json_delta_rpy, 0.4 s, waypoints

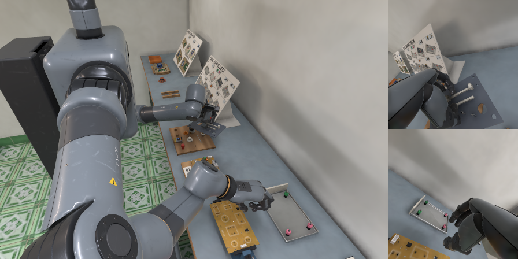R 424 -304 142, 29 -7 -96, 95 -14 29, 34, tips 17 22 124, 26 72 125, 6 72 125, -13 40 67. L 429 145 127, -1 -2 -100, -65 -76 2, 9, tips 17 -27 109, 25 -62 110, 6 -45 64, -14 -43 57. Base. Camera 151 -638 714, 21 78 -60, 97 -26 0

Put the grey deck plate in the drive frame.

{"right": {"position": {"x": -0.5, "y": 0.3, "z": 0.1}, "grip": 0.36, "thumb": {"thumb_x": 0.3, "thumb_y": 0.6, "thumb_z": 0.0}, "index": {"index_x": 0.2, "index_y": 0.1, "index_z": 0.0}, "middle": {"middle_x": 0.0, "middle_y": 0.1, "middle_z": 0.0}, "ring": {"ring_x": -0.3, "ring_y": 0.6, "ring_z": -0.7}}, "left": {"position": {"x": 17.5, "y": -2.0, "z": 3.1}, "rotation": {"roll": -0.4, "pitch": -0.1, "yaw": 0.6}, "grip": 0.00, "thumb": {"thumb_x": 3.9, "thumb_y": -20.0, "thumb_z": -10.1}, "index": {"index_x": -1.5, "index_y": 17.5, "index_z": -10.6}, "middle": {"middle_x": 0.0, "middle_y": -0.1, "middle_z": 0.8}, "ring": {"ring_x": 0.1, "ring_y": 0.3, "ring_z": 0.4}}}
